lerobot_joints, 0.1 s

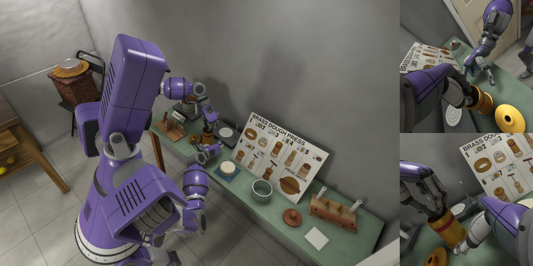R joints 38 2 -56 88 -22 -46 116, 495 174 912, 34 78 -53, 92 -40 0, 87, tips 15 -4 124, 24 98 125, 6 98 125, -10 40 66. L joints 92 51 -84 78 112 -66 -67, 515 223 982, 2 7 -100, -9 99 6, 9, tips 14 -32 124, 24 -56 125, 6 -56 125, -10 -43 56. Torso joints 501. Base. Camera -5 -516 1854, 38 60 -71, 84 -54 -1
{"right_j1.pos": 37.7, "right_j2.pos": 2.2, "right_j3.pos": -56.2, "right_j4.pos": 88.4, "right_j5.pos": -22.5, "right_j6.pos": -46.2, "right_j7.pos": 116.2, "right_grip.pos": 90, "right_thumb_x.pos": 15.2, "right_thumb_y.pos": -3.9, "right_thumb_z.pos": 124.3, "right_index_x.pos": 23.9, "right_index_y.pos": 98.1, "right_index_z.pos": 125.5, "right_middle_x.pos": 6.2, "right_middle_y.pos": 97.9, "right_middle_z.pos": 125.2, "right_ring_x.pos": -10.3, "right_ring_y.pos": 40.2, "right_ring_z.pos": 65.5, "left_j1.pos": 91.5, "left_j2.pos": 51.1, "left_j3.pos": -83.6, "left_j4.pos": 77.7, "left_j5.pos": 111.9, "left_j6.pos": -66.0, "left_j7.pos": -67.0, "left_grip.pos": 9, "left_thumb_x.pos": 14.3, "left_thumb_y.pos": -32.3, "left_thumb_z.pos": 124.5, "left_index_x.pos": 23.6, "left_index_y.pos": -56.0, "left_index_z.pos": 125.0, "left_middle_x.pos": 5.7, "left_middle_y.pos": -55.8, "left_middle_z.pos": 125.1, "left_ring_x.pos": -9.9, "left_ring_y.pos": -42.6, "left_ring_z.pos": 55.9, "t1.pos": 500.7, "forward.pos": 0.0, "left.pos": 0.0, "turn_left.pos": 0.0}

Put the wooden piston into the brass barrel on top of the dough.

{"right_j1.pos": 37.7, "right_j2.pos": 2.2, "right_j3.pos": -56.2, "right_j4.pos": 88.4, "right_j5.pos": -22.5, "right_j6.pos": -46.2, "right_j7.pos": 116.2, "right_grip.pos": 90, "right_thumb_x.pos": 15.3, "right_thumb_y.pos": -3.9, "right_thumb_z.pos": 124.3, "right_index_x.pos": 23.9, "right_index_y.pos": 98.0, "right_index_z.pos": 125.5, "right_middle_x.pos": 6.2, "right_middle_y.pos": 98.0, "right_middle_z.pos": 125.2, "right_ring_x.pos": -10.4, "right_ring_y.pos": 40.2, "right_ring_z.pos": 65.6, "left_j1.pos": 91.0, "left_j2.pos": 50.9, "left_j3.pos": -83.6, "left_j4.pos": 77.4, "left_j5.pos": 111.8, "left_j6.pos": -65.6, "left_j7.pos": -67.3, "left_grip.pos": 0, "left_thumb_x.pos": 14.3, "left_thumb_y.pos": -44.1, "left_thumb_z.pos": 121.2, "left_index_x.pos": 22.8, "left_index_y.pos": -51.9, "left_index_z.pos": 123.3, "left_middle_x.pos": 5.5, "left_middle_y.pos": -49.9, "left_middle_z.pos": 122.2, "left_ring_x.pos": -9.9, "left_ring_y.pos": -42.2, "left_ring_z.pos": 56.0, "t1.pos": 500.6, "forward.pos": -0.1, "left.pos": -0.1, "turn_left.pos": 0.0}
